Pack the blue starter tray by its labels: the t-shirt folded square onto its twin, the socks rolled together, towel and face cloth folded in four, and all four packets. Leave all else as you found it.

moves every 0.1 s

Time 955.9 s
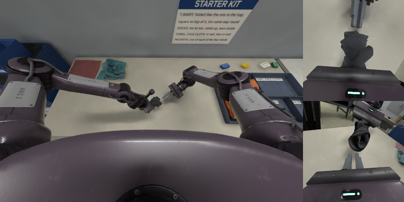C563 R517662336421540454439452563011e572579306 L498662325542587527553500416018e404562303 E500563

R500491498516494504500e520490497 L500485499500501500500
R502490498517494502500e521491496 L500486499500503500500
R504490497517494502504e522491494 L499487498500503500500
R506491497517494502500 L499488497500503500500
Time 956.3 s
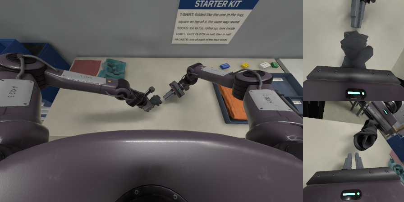C563 R518658336423547457436438545011e583574303 L498657324542587525551500414018e402559303 E500563

R507491497517494502500 L500489498500503500500
R508491498517494502500 L500490497500503500500
R509491498517494502500 L500490497500503500500
R510491497517493502500 L499490498
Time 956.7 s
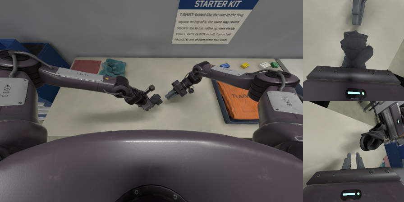C563 R522654335425556464435426518015e594570299 L498652324544587523547500412018e401556303 E500563

R510490497516493502504 L499490497500503500500
R510490498517494502500 L499490496500503500500
R511490497517494502500 L499491497500503500500
R511490497517494502500 L500491497500503500500
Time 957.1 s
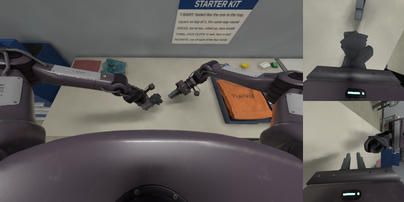C563 R527650335427562472437422492019e603565293 L497649323544587522543500410018e400553302 E500563

R511490497516494501500 L500490497500503500500
R510490497515492499500 L500490497500503500500
R510491497514490497504e506485497 L499490498500503500500
R510490498514489495500e504482499 L499490498500503500500
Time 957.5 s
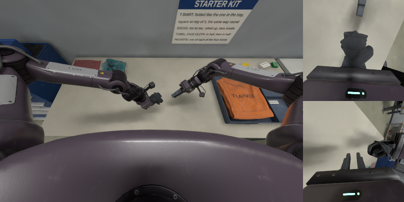C563 R532646334431569478439428467019e609560288 L497644322545587520539500408018e398551302 E500563

R510489498514489495500 L499490497
R510489497513489495500 L499491497500502501500
R511489496513489495500 L499491497500503501500
R512489496513489495500 L500490497500503500500
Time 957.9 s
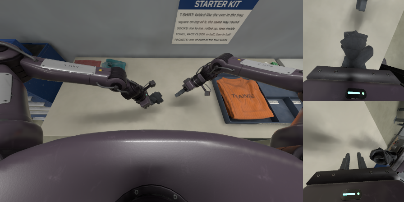C563 R537642334440578483442442443023e612554286 L497641321545588518536501407018e398548302 E500563

R512489496513489494505 L500490497499503500500
R512488496514489494500 L499491497499503501500
R512488496514489495500 L499491497500503501500
R513488496513489495500 L500491497
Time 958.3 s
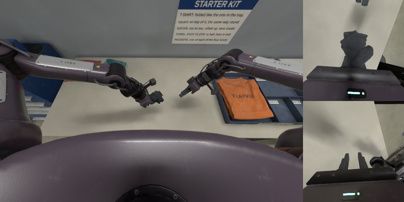C563 R543637332449585491449461423028e616549280 L498637321545588516532500405018e398546302 E500563

R513488497513490495500 L499491497500502500500
R510490497511492496500 L499493498500503500500
R507493497507494497503 L499495498
R503496498504496498500 L499497499
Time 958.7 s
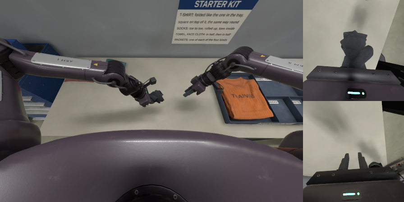C563 R547634332454589498456475413028e619547275 L498634320545588515530500405018e397544301 E500563

hold
hold
hold
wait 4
R499500500
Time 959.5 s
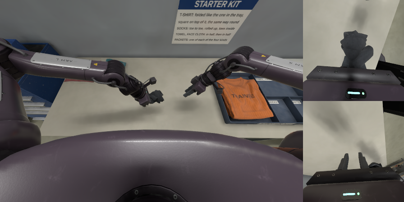C563 R547634332454589498457476413031e619547274 L498634320545588515530500405018e397544301 E500563

hold
R498500500
hold
R499499499
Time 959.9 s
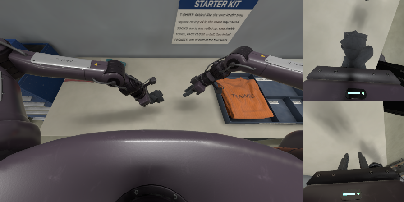C563 R547634332454589498457476413031e619547275 L498634320545588514530500405018e397544301 E500563

hold
B500498500
B500494500
B500489500
B499484501
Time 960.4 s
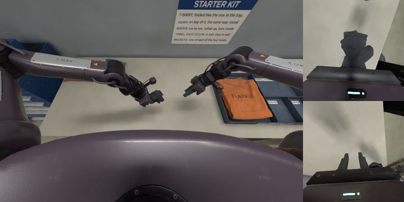C563 R547634332455589498457476413031e620547275 L498634320545588515530500405018e398544301 E500563

B499479501
L502499498 B499475501
B500471500
B499468500
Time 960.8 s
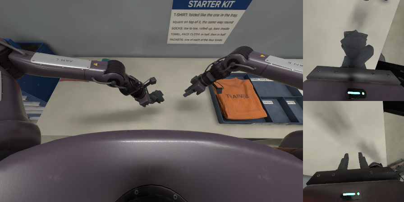C563 R547634332455589498457476413031e620547275 L498634320545588515530500405018e398544301 E500563

B499464501
B499460502
B499456501
B498453501
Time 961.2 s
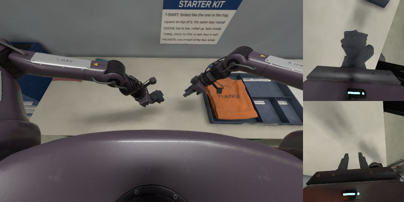C563 R547634332455589498457476413031e620547275 L498634320545588514530500405018e398544301 E500563

B498450501
B499448501
B499445501
B498443502
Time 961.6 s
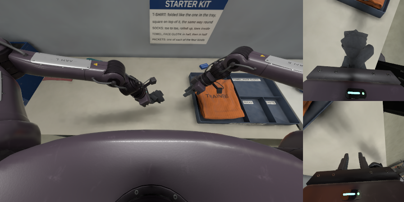C563 R547634332455589498457476413031e619547275 L498634320545588515530500405018e398544301 E500563

B498441502
B499439502
B499438502
B498437502
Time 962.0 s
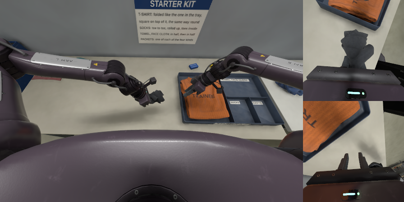C563 R547634332455589498457476413031e623547275 L498634320545588515530500405018e401544301 E500563

B498436501
B498435501
B498436502
B498436502
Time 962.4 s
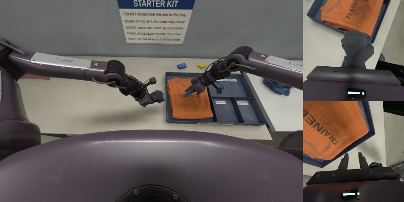C563 R547634332454589498457476413031e623547275 L498634320545588514530500405018e401544301 E500563

B498437502
B499438501
B499439501
B498440502
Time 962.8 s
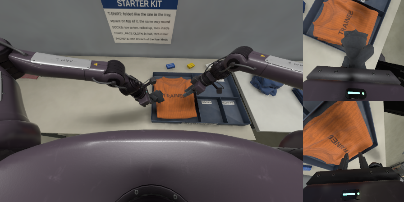C563 R547634332454589498457476413031e619547275 L498634320545588515530500405018e397544301 E500563

B498442502
B498444501
B499447501
B499450502
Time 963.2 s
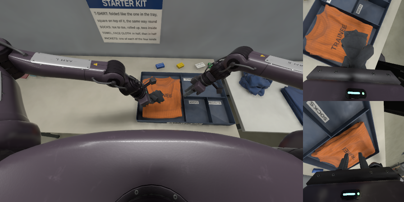C563 R547634332454589498457476413031e621547275 L497634320545588515530500405018e400544301 E500563

B499453502
B498456501
B499459501
B499462501
